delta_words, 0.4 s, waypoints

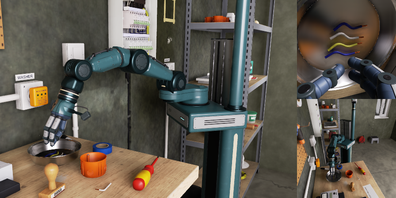R -283 298 825, -30 90 -30, -18 -37 -91, 4, tips 0 -10 122, 10 9 123, -10 9 123. Camera 352, 0 20 98, 100 -1 0

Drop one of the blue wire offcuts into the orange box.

R left 3 down 24 near 2 cw 2 open 1t500500500i500500500m500500500
